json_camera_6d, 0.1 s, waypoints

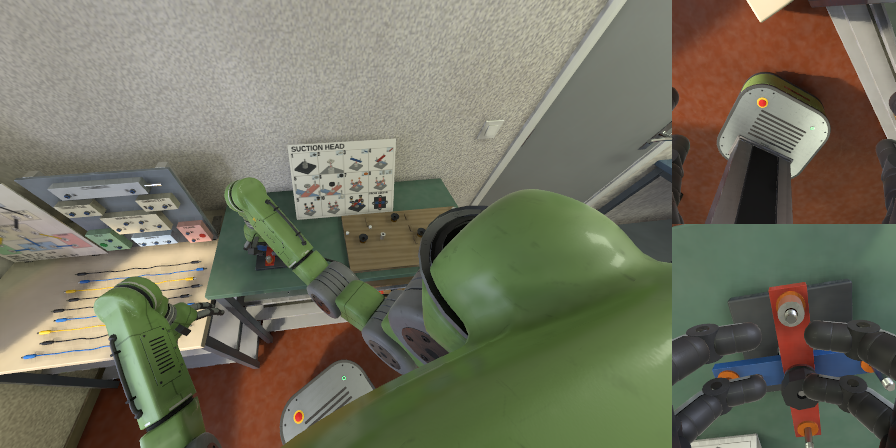R -219 86 741, 0 62 79, -100 -1 1, 23, tips 18 -20 131, 18 19 130, -18 19 130, -18 -19 130. L -387 304 619, 0 62 78, 44 -70 56, 126, tips 18 74 147, 18 -74 147, -18 -74 147, -18 74 147. Base. Head -35 52. Camera 744, 0 -62 -79
{"right": {"position": [-0.219, 0.086, 0.741], "rotation": [-0.015, 0.786, -0.619, -1.000, -0.014, 0.006], "gripper": 0.023, "thumb": [0.018, -0.020, 0.131], "index": [0.018, 0.019, 0.130], "middle": [-0.018, 0.019, 0.130], "ring": [-0.018, -0.019, 0.130]}, "left": {"position": [-0.387, 0.304, 0.619], "rotation": [-0.896, -0.349, 0.276, 0.445, -0.702, 0.556], "gripper": 0.126, "thumb": [0.018, 0.074, 0.147], "index": [0.018, -0.074, 0.147], "middle": [-0.018, -0.074, 0.147], "ring": [-0.018, 0.074, 0.147]}, "base": [0.000, 0.000, 0.000], "head": [-0.610, 0.901]}

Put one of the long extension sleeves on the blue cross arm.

{"right": {"position": [-0.184, 0.071, 0.741], "rotation": [-0.021, 0.783, -0.622, -1.000, -0.019, 0.009], "gripper": 0.026, "thumb": [0.019, -0.021, 0.130], "index": [0.018, 0.021, 0.130], "middle": [-0.018, 0.021, 0.130], "ring": [-0.018, -0.021, 0.130]}, "left": {"position": [-0.386, 0.303, 0.619], "rotation": [-0.896, -0.350, 0.275, 0.445, -0.700, 0.559], "gripper": 0.126, "thumb": [0.018, 0.074, 0.147], "index": [0.018, -0.074, 0.147], "middle": [-0.018, -0.074, 0.147], "ring": [-0.018, 0.074, 0.147]}, "base": [0.000, 0.000, 0.000], "head": [-0.602, 0.902]}
